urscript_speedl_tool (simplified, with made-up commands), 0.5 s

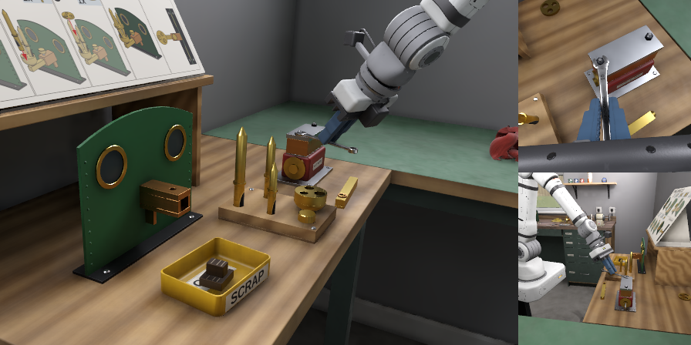R 136 205 806, -40 79 47, 76 0 65, 10. Camera 1132, 2 33 94, 100 -6 0

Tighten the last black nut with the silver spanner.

speedl(in_tool([0.002, -0.013, 0.003, -0.11, 0.01, 0.15]), a=5)
rq_move(255)
